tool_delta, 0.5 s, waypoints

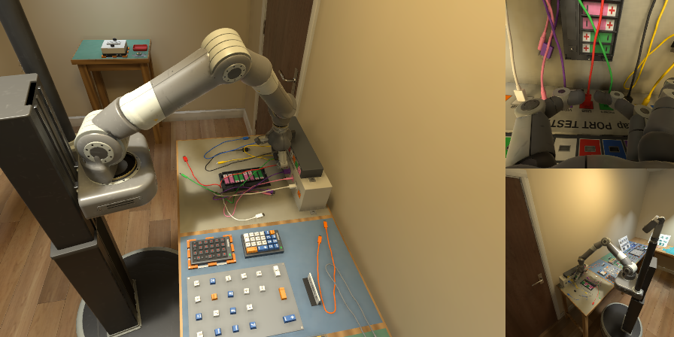R 159 831 950, 6 100 5, -26 -4 96, 13, tips 0 -19 157, 30 125 157, 0 17 160, -30 125 156. Base. Camera 1716, 4 68 73, 100 -7 0

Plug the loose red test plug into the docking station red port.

R597532471498503464497t500502501i500500500m500499500r500500500 B500500500
